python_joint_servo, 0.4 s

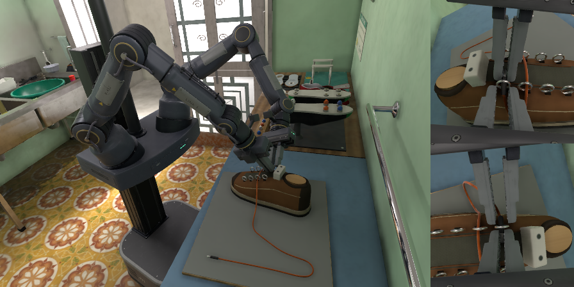R joints -32 53 -13 92 7 14 99, 567 57 131, 40 34 -85, 90 2 43, 5. L joints 23 54 17 90 45 39 25, 572 93 123, 26 -83 -50, -90 -3 -43, 14. Torso joints 513. Base. Camera 877 -568 672, -54 65 -53, 80 58 -11
right.servo_j([-0.559, 0.925, -0.228, 1.598, 0.131, 0.245, 1.730])
right.gripper.move(0.005)
left.servo_j([0.407, 0.936, 0.301, 1.563, 0.787, 0.689, 0.432])
left.gripper.move(0.014)
torso.move(0.513)
base.move(0.000, 0.000, 0.000)

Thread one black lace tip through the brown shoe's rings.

right.servo_j([-0.451, 0.861, -0.149, 1.649, 0.125, 0.236, 1.651])
right.gripper.move(0.000)
left.servo_j([0.375, 0.841, 0.296, 1.644, 0.794, 0.650, 0.477])
